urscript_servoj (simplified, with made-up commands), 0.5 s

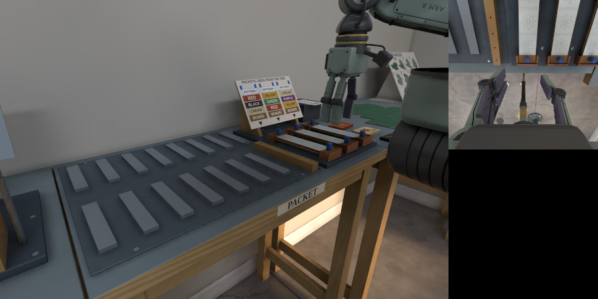R joints 103 108 -52 131 -51 103 -141, 464 -134 121, 0 0 -100, 1 -100 0, 64. Torso joints 585. Base. Camera 151 440 260, 75 -55 -36, -59 -80 -1
servoj([1.7893, 1.8812, -0.9157, 2.2942, -0.8917, 1.8028, -2.4588])
rq_move(119)
set_torso([0.585])
set_base([0.000, 0.000, 0.0000])

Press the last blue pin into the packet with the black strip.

servoj([1.7969, 1.8871, -0.8931, 2.2966, -0.8659, 1.8117, -2.4510])
rq_move(106)
